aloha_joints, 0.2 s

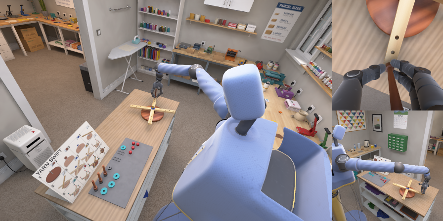R joints 92 41 -123 45 -66 27 54, 935 -641 94, 1 8 -100, 71 70 6, 10, tips 0 -16 174, 15 16 176, -15 16 177. Torso joints 840. Base. Camera 89 475 1093, 40 -65 -65, -78 -61 13
[1.612, 0.718, -2.142, 0.788, -1.156, 0.464, 0.942, 0.06, 0.000, -0.016, 0.174, 0.015, 0.016, 0.176, -0.015, 0.016, 0.177, 0.840, 0.000, 0.000, 0.000]

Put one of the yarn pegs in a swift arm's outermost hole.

[1.630, 0.741, -2.132, 0.847, -1.150, 0.409, 0.971, 0.10, 0.000, -0.019, 0.174, 0.015, 0.019, 0.176, -0.015, 0.019, 0.177, 0.841, 0.000, 0.000, 0.000]
